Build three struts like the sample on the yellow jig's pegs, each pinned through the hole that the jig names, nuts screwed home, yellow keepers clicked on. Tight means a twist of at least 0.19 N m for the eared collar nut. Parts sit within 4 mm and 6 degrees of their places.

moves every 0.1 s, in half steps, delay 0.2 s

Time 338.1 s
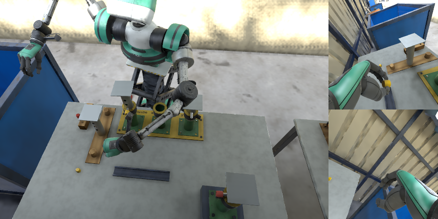C555 R344672430486588455473452417031t515523625i524570625m506569626r490540566l478539559e386612546 L450709350500595531600498504015t515471624i524441626m506441625r490457556l478458551e530676396

B482549503
B483546502
L498498501 B485540502
B488532502
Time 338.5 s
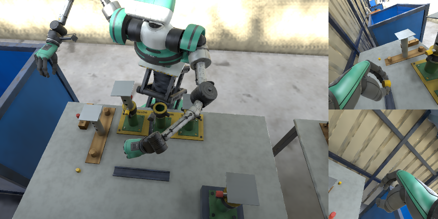C555 R366672427486588454473452416031t515523625i524570625m506569626r490540566l478539559e406612544 L473709348499595531600499505015t515471624i524441626m506441625r490457556l478458551e551676395

B493522502
hold
hold
hold
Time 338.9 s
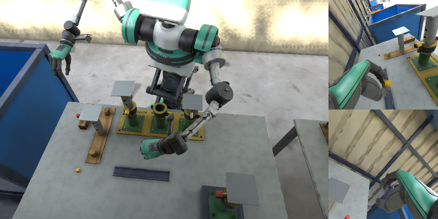C555 R380671426485588454474452416031t515523625i524570625m506569626r490540566l478539559e416612543 L486709347499595531600499506015t515471624i524441626m506441625r490457556l478458551e562676394

hold
hold
hold
hold
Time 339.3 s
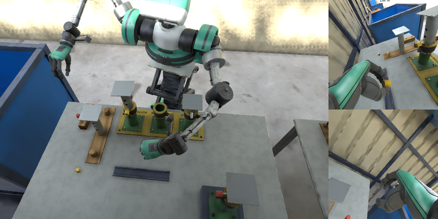C555 R378672426486588454474452416031t515523625i524570625m506569626r490540566l478539559e416612543 L485709347500595531600499505015t515471624i524441626m506441625r490457556l478458551e562676394

hold
hold
hold
hold
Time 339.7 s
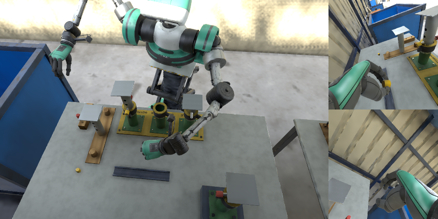C555 R378672426486588454474452416031t515523625i524570625m506569626r490540566l478539559e416612543 L485709347499595531600499506015t515471624i524441626m506441625r490457556l478458551e562676394

L513502510505502502500
L526506519512504503500
L548514536521506504500
L565520550530508504500
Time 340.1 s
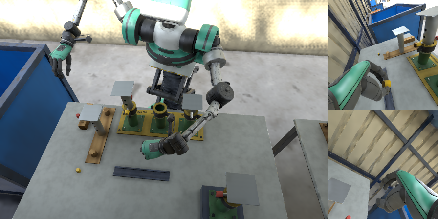C555 R378672426486588454474452416031t515523625i524570625m506569626r490540566l478539559e416612543 L487709348499594533600499505015t515471624i524441626m506441625r490457556l478458551e564677395

L580522559535508506500t499487496i500504499m500508496
L584524564538510508500t499485496i500505499m500509496
L587524565539510509500t499483495i499506498m500510495
L587524565541512509500t500482494e562524528
